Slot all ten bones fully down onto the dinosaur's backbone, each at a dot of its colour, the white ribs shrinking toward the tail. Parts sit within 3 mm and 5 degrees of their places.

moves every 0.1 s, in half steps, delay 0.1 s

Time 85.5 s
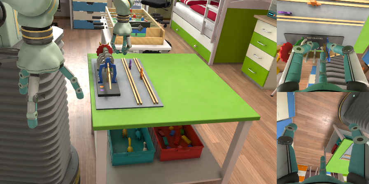C530 R454582371500600500503500600142t500418647i571541647m429541647e389497360 L493614542502600500573498431026t500521647i518489646m482490646e454541600

L543518527500456500500
L543520527500456500500e511514489
L541522526500456500500e512512488
L540522528500456500500e512514488
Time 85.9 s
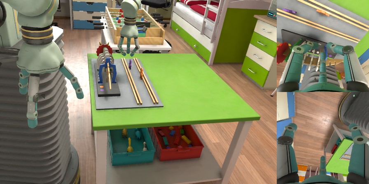C530 R454582371500600500503500600142t500418647i571541647m429541647e389497360 L501618547501600500589499454026t500521647i518489646m482490646e455544600

L539522525500458500500
L541524526500458500500
L539524525500456500500
L539526525500456500500
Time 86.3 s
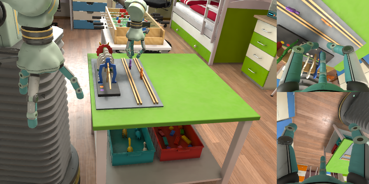C530 R454582371500600500503500600142t500418647i571541647m429541647e389497360 L508622551500600500597500476026t500521647i518489646m482490646e457547598

L538528524500456500500
L538530524500456500500
L536536524500460500500
L532540522500464500500
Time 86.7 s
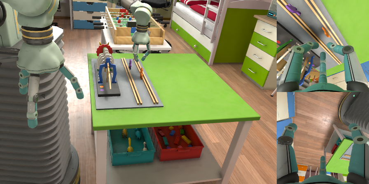C530 R454582371500600500503500600142t500418647i571541647m429541647e389497360 L516628556500600500600500507026t500521647i518489646m482490646e459552595

L520540515500478500500
L508534508
L501520503
L497508501501500498500
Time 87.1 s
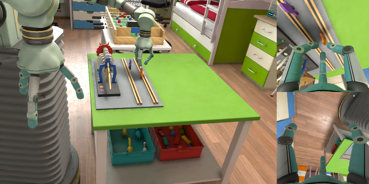C530 R454582371500600500503500600142t500418647i571541647m429541647e389497360 L520635558499600500598501520026t500521647i518489646m482490646e461557592

hold
hold
hold
L498504499
L498514499
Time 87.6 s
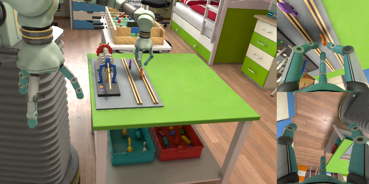C530 R454582371500600500503500600142t500418647i571541647m429541647e389497360 L520636558500600500598500520026t500521647i518489646m482490646e461557592

L498526499498498499500
L498534499t500495499i497502500m503502500
L498532499t500494499m504502500
L498524499i496502500m504502500
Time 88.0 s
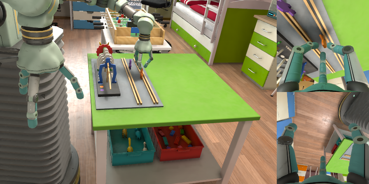C530 R454582371500600500503500600142t500418647i571541647m429541647e389497360 L520640558500600500598500521025t500520647i518489646m482490646e461560592

L497514501t500496500i496502500m504502500
Lt500496500i496502500m504502500
Li496503500m504502500
L497494501t500496500i496503500m504503500
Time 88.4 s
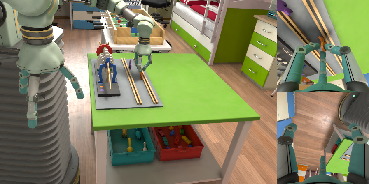C530 R454582371500600500503500600142t500418647i571541647m429541647e389497360 L520643557500600500598500521014t500514646i513492646m487492647e461562591

L497482501t500501500i498502500m500501500
L497468501500502500500t500489494i486509491m514509491
L493450497500508500500t500477485i473516478m528517477
L485436489500516500500t500469477i467520467m534521466
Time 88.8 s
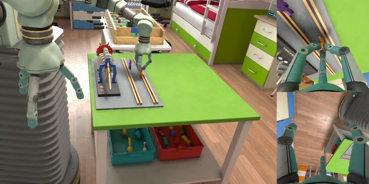C530 R454582371500600500503500600142t500418647i571541647m429541647e389497360 L520641558500600500598500520007t500513646i509494646m490494646e461561592

L475434481500528500500i472519472m529520471
L468438478500540500500t500471479i471519470m530520469
L465446475500546500500
L464448472500548500500t500472480
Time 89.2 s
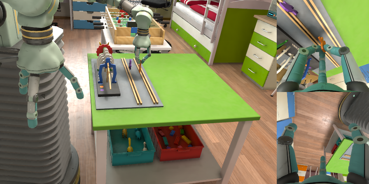C530 R454582371500600500503500600142t500418647i571541647m429541647e389497360 L516630555500600500600500505001t500510645i505495643m495495643e460554594

L460450470500546500500
L460452470500546500500
L458454470499546502500
L458454470499548502500
